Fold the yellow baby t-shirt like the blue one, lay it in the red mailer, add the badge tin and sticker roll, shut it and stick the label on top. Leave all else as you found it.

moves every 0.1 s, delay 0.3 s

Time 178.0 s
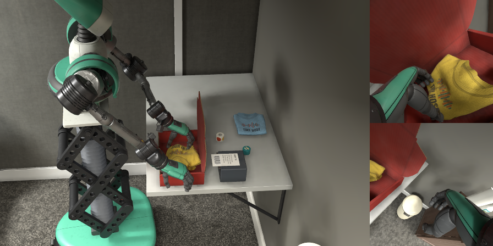C537 R493803551501600500599499511050t515514625i521579625m504579625r487580621l472582609e419690531 L495834641500600500400500496075t511512623i521422625m504421625r487420622l472419609e438780719

L501504500500500501500
hold
hold
hold
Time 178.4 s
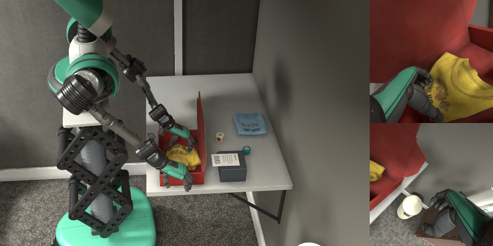C537 R493803551501600500599499511050t515514625i521579625m504579625r487580621l472582609e419690531 L496837640498600500400498495075t511512623i521422625m504421625r487420622l472419609e437780718

hold
L500502500
L500503500
L499503500
L499503500
hold
L500504500
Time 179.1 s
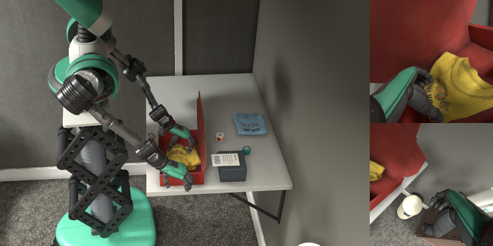C537 R493803551501600500599499511050t515514625i521579625m504579625r487580621l472582609e419690531 L496837640498600500400498495075t511512623i521422625m504421625r487420622l472419609e437780717

hold
hold
L499504501
hold
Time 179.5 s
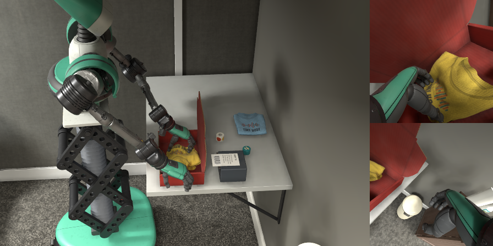C537 R493803551501600500599499511050t515514625i521579625m504579625r487580621l472582609e419690531 L496838640499600500400499495075t511512623i521422625m504421625r487420622l472419609e437780717

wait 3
Li500488500m500489500r500490500l503500501
hold
Ll502499500
Lm500496501l499495500
L501504501
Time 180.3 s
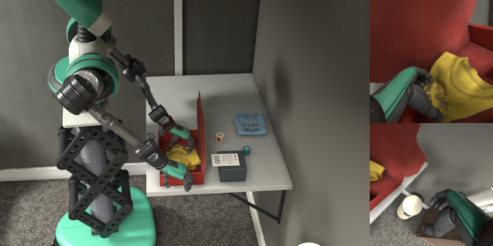C537 R493803551501600500599499511050t515514625i521579625m504579625r487580621l472582609e419690531 L496838640499600500400499495077t511512623i521421625m504419625r487418622l473419610e437780717

Ll499495499
Ll499495498
hold
hold
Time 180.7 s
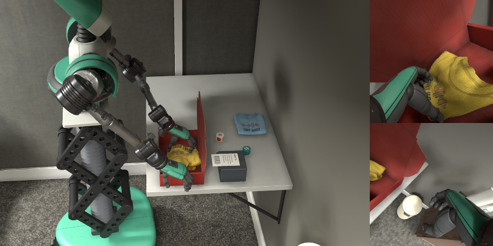C537 R492803551501600500599499511050t515514625i521579625m504579625r487580621l472582609e419690531 L496838640499600500400499495084t511512623i521414625m504412625r487411622l473414610e437780717

L501500501
L501495501500499501500
L501490501
L501485500
L501483500500500500500
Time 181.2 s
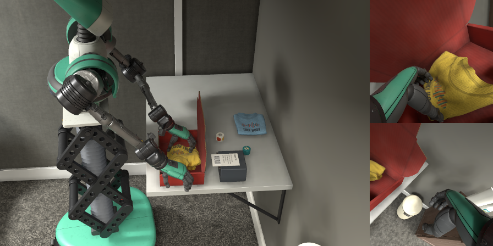C537 R493803551501600500599499511050t515514625i521579625m504579625r487580621l472582609e419690531 L496837640499600500400499495085t511512623i521413625m504411625r487411622l473412610e437780717

L500483500
L500487500
hold
hold
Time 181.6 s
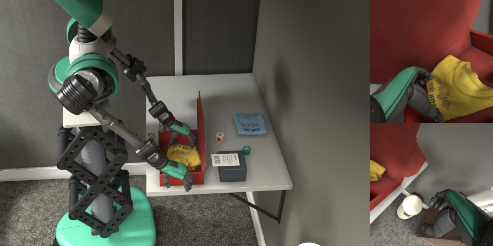C537 R493803551501600500599499511050t515514625i521579625m504579625r487580621l472582609e419690531 L496832640499600500400499494086t511512623i521411625m504410626r487411622l473412610e438780718

L500500500
L500499500
L499496499
L498494498500500499500
L497493497
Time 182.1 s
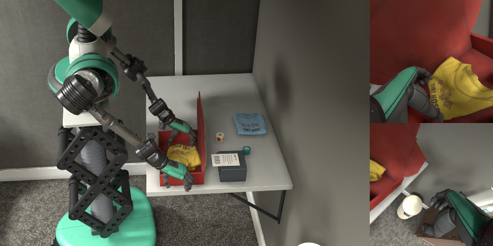C537 R493803551501600500599499511050t515514625i521579625m504579625r487580621l472582609e419690531 L496829640499600500400499494086t511512623i521410625m504410626r487411622l473412609e438779718

L497494498500500499500
hold
hold
hold
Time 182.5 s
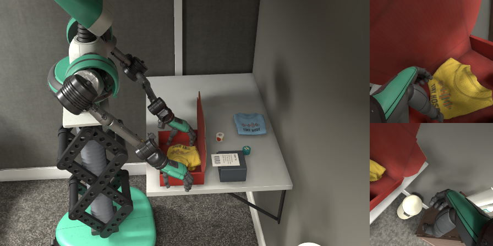C537 R493803551501600500599499511050t515514625i521579625m504579625r487580621l472582609e419690531 L495827640499600500400499494086t511512623i521410625m504410626r487411622l473412609e438779718

L499500499t504492502i500504500m500504500r500503500l499501500
L497500498t504486502i500510500m500509500r500509500l499507500
L496499497t503485501i500512500m500512500r500511500l499508499
L496499498t501489500i500512500m500512500r500512500l500506499
L497499498t500490500i500512500m500513500r500512500l500508499
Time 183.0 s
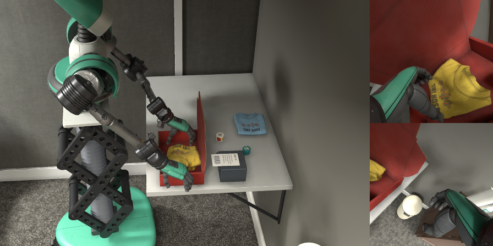C537 R493803551501600500599499511050t515514625i521579625m504579625r487580621l472582609e419690531 L495826639500600500400500494084t512510623i521411625m504411626r487411622l473413610e438779718

L497500498t500490500i500512500m500513500r500513500l500512500
L497500498t500489500i500511500m500508500r500508500l500511500
L498500498t500489500i500505500m500506500r500506499l500505500
L498499498500501500500t500488500i500503500r500504499l500503500
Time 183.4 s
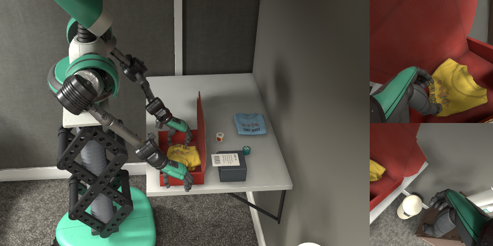C537 R493803551501600500599499511050t515514625i521579625m504579625r487580621l472582609e419690531 L494826638500600500400500494051t515493625i521427625m504427626r487426622l473423609e438780717

L498499498t500487500l500502500
L498500499t500495499i500503499m500502499
L498500499t501486496i500508498m500504498
Lt500498500i501500500m500500499
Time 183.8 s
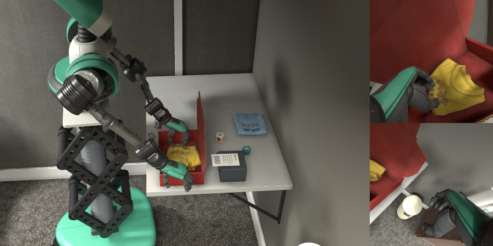C537 R493803551501600500599499511050t515514625i521579625m504579625r487580621l472582609e419690531 L493826637500600500400500494027t515479625i521437625m504437626r487436621l472433609e438780717

L499499499t500492498i500502499m500501499
L499500498t501487496i500505498m500503499
Lt500502501i500498501m500499501
L500501499t500500501i500499501m500499501
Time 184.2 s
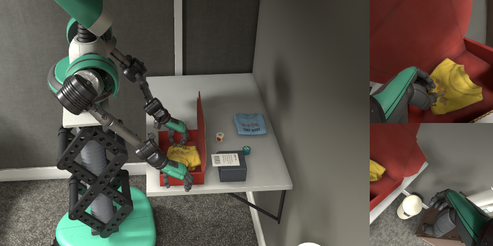C537 R493803551501600500599499511050t515514625i521579625m504579625r487580621l472582609e419690531 L492826637500600500400500495011t516466623i521442624m504440624r487437621l472435609e438780717

L500501499t499509503i500494502m500497501
L500502499
L500503499
L500504499
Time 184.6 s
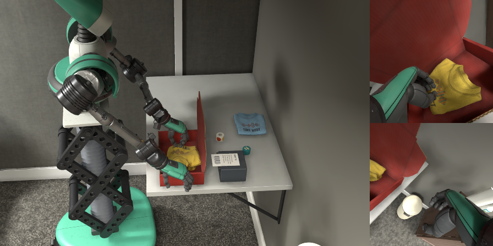C537 R493803551501600500599499511050t515514625i521579625m504579625r487580621l472582609e419690531 L492826636500600500400500495009t516464623i521441625m504439625r487437621l472435609e438780716

L500504500
L500504500
L500504500
L500505500
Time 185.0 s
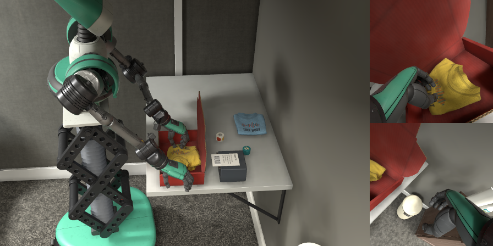C537 R493803551501600500599499511050t515514625i521579625m504579625r487580621l472582609e419690531 L492828636500600500400500495016t515468624i521438626m504438625r487437621l472435609e438780716

L500505500
L500506500
L500507500
L500507500
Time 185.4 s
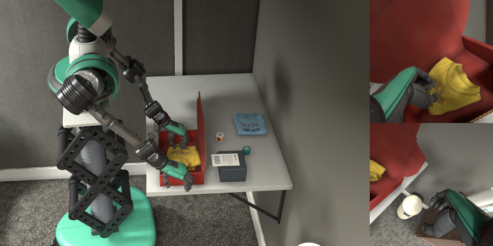C537 R493803551501600500599499511050t515514625i521579625m504579625r487580621l472582609e419690531 L492830636500600500400500495016t515469624i521438626m504438625r487437621l472435609e437781715

L500507500
L500508500
L500509500
L500509500
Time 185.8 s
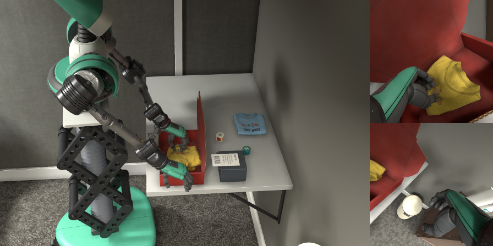C537 R493803551501600500599499511050t515514625i521579625m504579625r487580621l472582609e419690531 L492832636500600500400500495016t515469624i521438626m504438625r487437621l472435609e437781715

L499509500e501499500
hold
L500502501
hold
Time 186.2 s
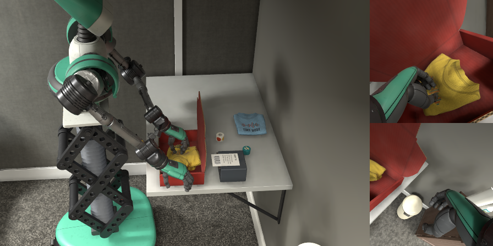C537 R493803551501600500599499511050t515514625i521579625m504579625r487580621l472582609e419690531 L492836636500600500400500495016t515469624i521438626m504438625r487437621l472435609e436782714

hold
L500496501
L500492501
L501485500
L501480500
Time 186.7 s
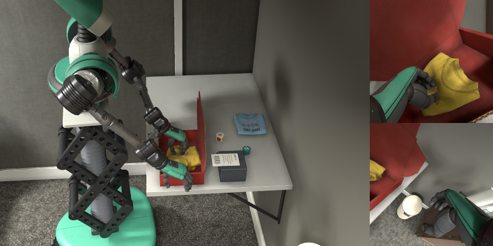C537 R493803551501600500599499511050t515514625i521579625m504579625r487580621l472582609e419690531 L492837636500600500400500495016t515469624i521438626m504438625r487437621l472435609e436782715

L500476500
L500476501500501500500
L499476502500505499500
L498477505500509498500
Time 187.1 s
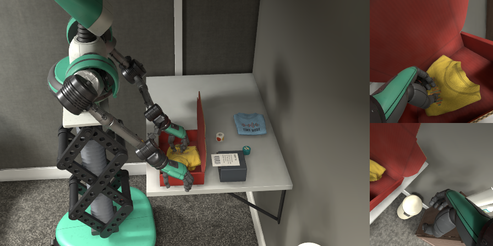C537 R493803551501600500599499511050t515514625i521579625m504579625r487580621l472582609e419690531 L492831636500600500400500495016t515469624i521438626m504438625r487437621l472435609e437781716

L498477507500512497500
L498477509500513497500e505489522
L497477511500513497500e504488524
L496478513500512497500e502488525
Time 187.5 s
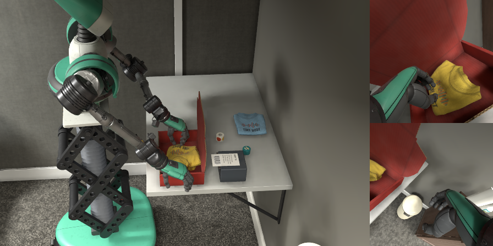C537 R493803551501600500599499511050t515514625i521579625m504579625r487580621l472582609e419690531 L492822637502600500400502501016t515469624i521438626m504438625r487437621l472435609e438779719

L496479514499511498500
L496481513499511498500
L497485511500509499500
L498490508500506499500
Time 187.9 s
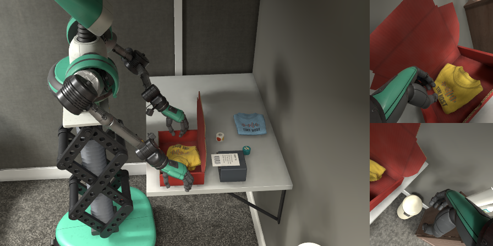C537 R493803551501600500599499511050t515514625i521579625m504579625r487580621l472582609e419690531 L491812642507600499402507521016t515469624i521438626m504438625r487437621l472435609e439774731

L499495504
hold
L500500500500500500500
hold
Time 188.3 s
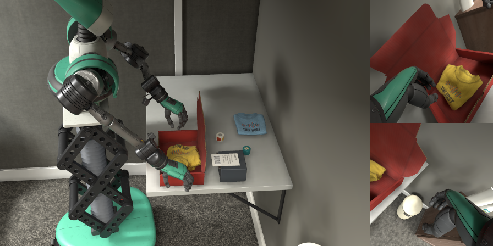C537 R493803552501600500599499511050t515514625i521579625m504579625r487580621l472582609e419690531 L489806645508600498405508531016t515469624i521438626m504438625r487437621l472435609e439771736

hold
L500500501 B500500499
L500500502 B500501497
L500499502500499500500 B500501495
L501499503 B500502494
L501500503500498500500 B499502492
